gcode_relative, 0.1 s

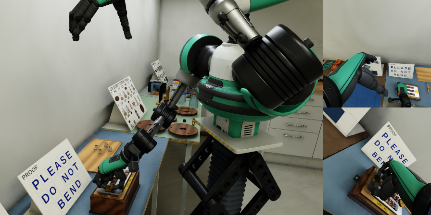R 427 -23 87, 0 -11 -99, 93 -36 4, 10, tips 18 29 107, 18 62 108, 6 45 63, -10 43 56, -22 42 51. L 453 84 595, 0 -35 -94, -100 0 0, 96, tips 15 12 123, 21 -106 124, 4 -106 125, -13 -107 122, -28 -104 102. Base. Camera 524 677 611, -34 -89 -31, -94 34 6

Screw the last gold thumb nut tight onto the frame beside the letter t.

T1 G91 G1 X-0.1 Y-0.4 Z-0.5 A0.0 B0.0 C-2.2 S0.0
T1 M100 (thumb) -0.7 -1.7 0.1
T1 M100 (index) -0.6 2.8 1.3
